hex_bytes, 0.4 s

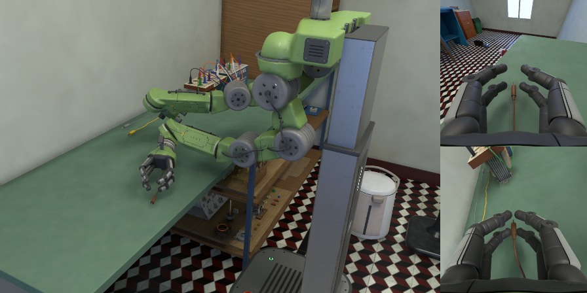R -163 659 1649, 25 53 81, 78 38 -49, 3, tips 18 -10 147, 18 9 147, -18 12 148, -18 -12 147. L -188 680 1100, -13 30 -95, -99 1 13, 22, tips 18 19 146, 18 -19 147, -18 -19 146, -18 19 146. Base. Camera 742, 1 44 90, 100 -3 0

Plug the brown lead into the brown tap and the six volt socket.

80F8007F07F27F8827FA08008008008008008008007F37F380080E7F37E47FC7E1800800800D37800800800800800800800800800800800800800800800
